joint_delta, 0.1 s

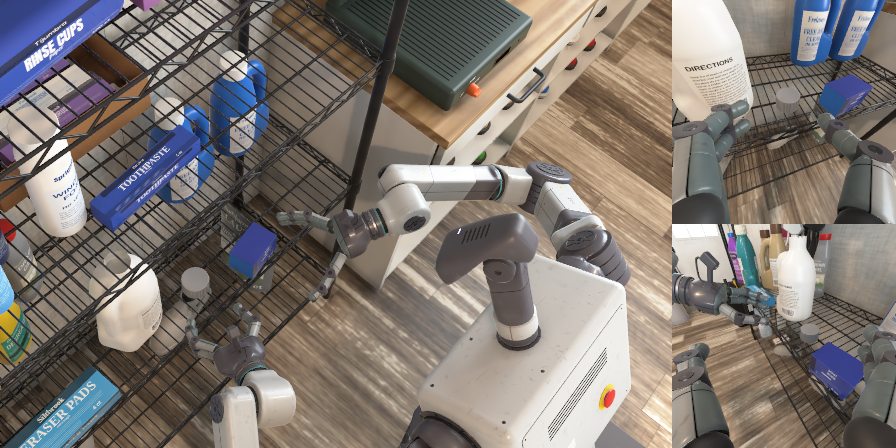R joints 67 45 -46 122 -113 35 -97, 612 37 162, 45 84 -29, 88 -47 0, 126, tips 0 -89 137, 12 88 137, -12 88 138. L joints 22 60 2 136 -141 44 -64, 647 217 107, 86 -33 -40, -36 -93 0, 76, tips 0 47 145, 12 -46 147, -12 -46 147. Torso joints 18. Camera 205 648 1517, 25 -45 -85, -75 -65 12

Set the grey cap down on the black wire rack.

done
